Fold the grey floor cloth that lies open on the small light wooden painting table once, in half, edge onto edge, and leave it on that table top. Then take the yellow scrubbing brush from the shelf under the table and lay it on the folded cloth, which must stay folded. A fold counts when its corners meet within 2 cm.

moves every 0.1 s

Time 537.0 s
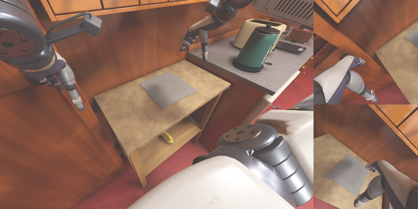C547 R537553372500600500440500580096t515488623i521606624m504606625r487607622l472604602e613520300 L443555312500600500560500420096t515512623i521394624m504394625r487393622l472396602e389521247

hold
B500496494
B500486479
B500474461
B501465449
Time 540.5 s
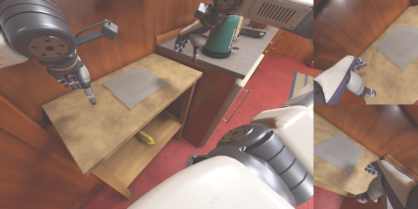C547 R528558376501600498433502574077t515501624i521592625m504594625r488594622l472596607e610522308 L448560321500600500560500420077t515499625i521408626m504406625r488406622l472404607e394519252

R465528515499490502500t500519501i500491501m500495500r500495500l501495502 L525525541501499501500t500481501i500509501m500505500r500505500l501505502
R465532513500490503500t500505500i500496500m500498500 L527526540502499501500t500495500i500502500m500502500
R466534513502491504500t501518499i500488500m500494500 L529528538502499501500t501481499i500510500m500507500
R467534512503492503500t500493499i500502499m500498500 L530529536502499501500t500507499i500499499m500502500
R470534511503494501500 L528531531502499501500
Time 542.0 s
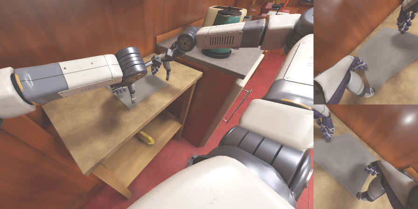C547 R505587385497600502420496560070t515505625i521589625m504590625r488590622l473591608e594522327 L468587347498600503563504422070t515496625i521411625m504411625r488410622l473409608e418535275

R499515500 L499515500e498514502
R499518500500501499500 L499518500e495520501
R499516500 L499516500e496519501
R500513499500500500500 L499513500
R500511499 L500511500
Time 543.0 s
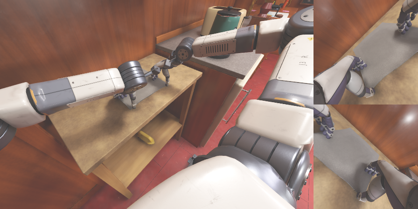C547 R504596385497600502421496561070t515505624i521589625m504589625r488590622l473591608e591523330 L467596348498600503563504422070t515496624i521410625m504410625r488410622l473409608e417543277

hold
hold
Rt501505500i500494500m500495500r500495500l500495501 Lt500495500i500506500m500505500r500505500l500505501
hold
Rr500495500l500495500 Lr500505500l500505500
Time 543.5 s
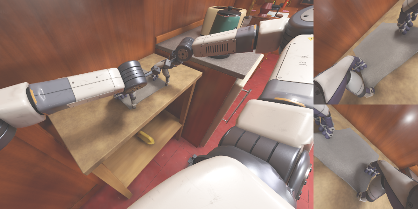C547 R504596385497600502421496561065t515506624i521586625m504587625r488587622l473587610e591523330 L467596348498600503563504422067t515495624i521413625m504412625r488413622l473413610e417543277

Rt500505500i500495500m500495500r500495500l500496500 Lt500495500i500506500m500505500r500505500l500504500
Rt500506500i500495500m500495500r500495500l500496500 Lt500494500r500505500l500504500
Ri500495500m500495500r500495500l500496500 Li500506500m500505500r500505500l500504500
Rt500506500i500495500m500495500r500495500l500496500 Lt500494500i500506500m500505500r500505500l500504500
Rt500505500i500495500m500495500r500495500l500496500 Lt500494500r500505500l500504500
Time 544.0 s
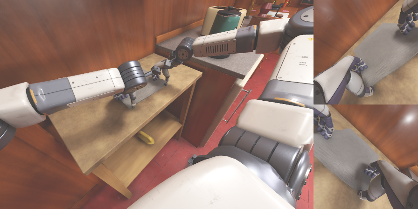C547 R504596385497600503420496560054t514511624i521580625m504581625r488578622l473580609e592523330 L467596348498600503563504422059t514492624i521418625m504417625r488422622l473420609e417543277

Rt500505500i500495500m500495500r500495500l500496500 Lt501494500i500506500m500504500r500505500l500504500
Rt501505500i500495500m500495500r500495500l500496500 Lt501494500m500504500r500505500l500504500
Rt501505500i500495500m500495500r500495500l500496500 Lt501494500i500505500m500504500r500505500l500504500
Ri500495500m500495500r500495500l500496500 Lt500494500i500501500m500504500r500505500l500504500
Rt500504500i499500500m500495500r500495500l500496500 Lt500499500m500504500r500505500l500504500
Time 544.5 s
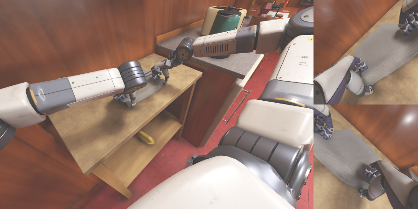C547 R504596385497600503420496560044t515517624i521576625m504576625r488571622l473574609e592523330 L468596348498600504563504422053t515488624i521420625m504420625r488429622l473426609e417543277

Rt500504500i500501500m500495500r500495500l500496500 Lr500505500l500504500
Rt500504500m500495500r500495500l500496500 Lt500499500m500499500r500502500l500501500
Rt500504500m499500500r500495500l500495500 Lt501483499i500508500m500503500r500494500l500495500
Rt500504501r500495500l500495500 Lt503467493i499516498m500507499
Rt500504501r500495500l500495500 Lt504457486i499524495m500512498
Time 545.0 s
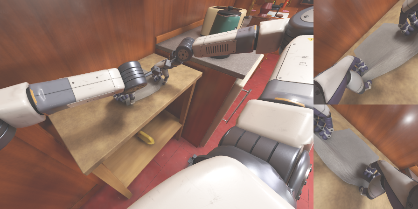C547 R504596385497600503420496560038t515522624i521576625m504575625r488563622l473566609e592523329 L467596348497600504563505422024t516465621i521427625m505425624r488427622l473424609e417543277

Rt500504500r500495500l500495500 Lt504466486i499524494m500514497r500503500l500504500
Rt500506500r500495500l500495500 Lt502481492i499519495m500512498r500507500l500508500
R501505501t500506500r500495500l500495500 Li500516496m500510499r500509500l500509500
Rt500505500r500494500l500495500 Lt501488495i500518496m500509499r500508500l500507500
Rt500505500r500494500l500494500 Lt501486493i499519494m500510498r500506500l500505500
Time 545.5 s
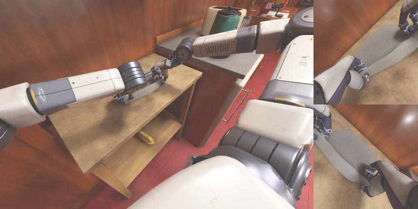C547 R504596385497600503420496560033t515527625i521576625m504575625r488555622l473559609e592523329 L467596348497600504563505422000t518451617i522437624m504435624r488436622l472434609e417543277

Rt500506500r500494500l500494500 Lt501484492i499519493m500511497r500505500l500504500
Rr500494500l500494500 Lt501483491i499520493m500511497r500504500l500504500
Rt500506499r500494499l500494500 Lm500511497
Rt500506499l500495500 Lt502482490i499521492r500503499l500502500
Rt500505500m500501500 Lt502481490m500512496r500503499l500502500
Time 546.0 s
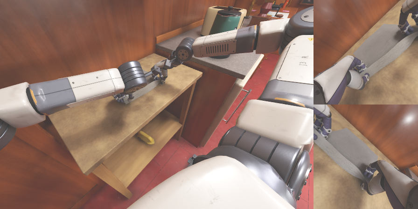C547 R504596385497600503420496560025t515535624i521576625m504574625r487549622l472550610e592523329 L467596348497600504563505422000t518451617i522437625m504437624r487439622l472439609e417543277

Rt500504500 Li498521492r500504499
Rt500504500 Li498522492l500502500
Rt500505500 Lt502480489m501512496
Rt500505500 Li500523491
Rt500506500 Lt502479488r501503500l500501500
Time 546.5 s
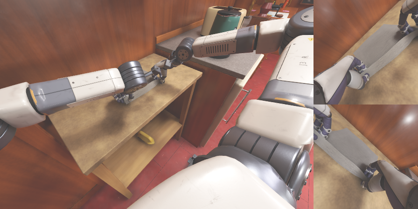C547 R504596385497600503420496560022t515538625i521576625m504574625r487548622l472549610e592523329 L468596348497600504563505422000t518452618i521438625m504438625r487441622l472441609e417543277

Rt500508499 Lm500512495
Lm500512495
Ri500499500r500503500l499503500 Lr500503499
Rt501516493i499491499m500497500r500522500l500521500 Lt501478488
Rt503530484i499483497m500492499l500523500
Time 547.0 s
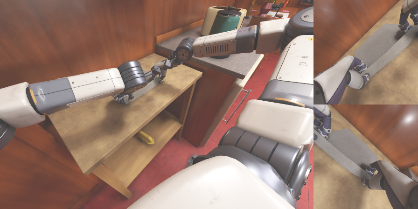C547 R504596385497600503420496560013t516546624i521576625m504574625r487555622l471554610e592523330 L467596348497600504563505422000t519452618i523438625m504438625r487441623l472442609e417543277

Rt505536476i499478494m500489497 Li497523491
Rt504528481i499480494r501504499 Lm500512495l500501500
Rr501500500
Rr501497499 Lm501513495r501503499
Rm501492498r500496499 Lm501513495
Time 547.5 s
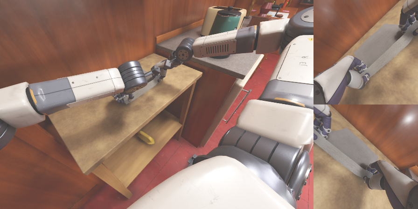C547 R504596385497600503420496560001t516555620i521573625m504571624r488568621l472572610e592523330 L467596348497600504563505422000t519452618i523438626m504438625r487442623l472443609e417543277

Rr500497499 Li497524490
hold
Rr500499500 L500507500r500503499
hold
Lt503478487
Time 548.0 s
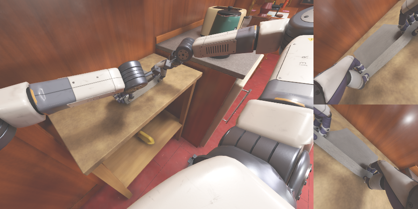C547 R504596385497600503420496560001t517555620i521573625m504570624r488567621l472572610e592523329 L468596348497600504562505422000t517452618i516438625m504439625r487443622l472443609e417543277

Rr500500501
hold
Rr500501500
Rr500503500
R501505501
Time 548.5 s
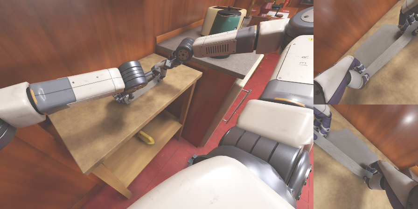C547 R504596385497600503420496560001t517555620i521573625m504571624r488568621l472572610e592523329 L468596348497600504562505422000t517451618i516438625m504439625r487443622l472443609e417543277

Rr500499500
Rr500497499
hold
Rr500498500
hold
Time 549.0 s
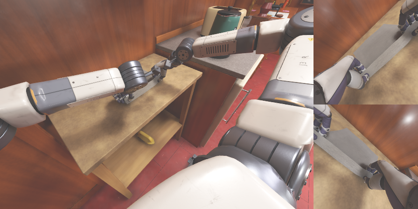C547 R504596385497600503420495560001t517555620i521573625m504570624r488567621l472572610e592523329 L468596348497600504562505422000t517451618i516438625m504439625r487443622l472443609e417543277

hold
R501503502r500502500 L499506500
R501502502r500503500 L499505500
R501502501r500502500 L499504500
R501499502r500498500 L499501500
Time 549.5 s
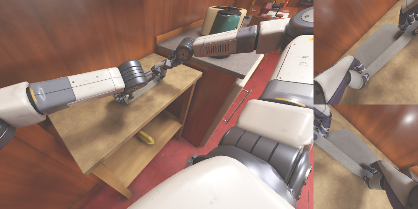C547 R504596385497600503420496560001t517555620i521573625m504570624r488569621l472572610e592523329 L468596348498600503562504422000t517452618i516438625m504439625r487444622l472443609e417543277

R500496502r500496499 L498498500
R498491504 L496493502t503477487
R497488505r500501500l500499500 L495489504l500501500
R494485507 L493485506r500502500
R492483509 L490483508
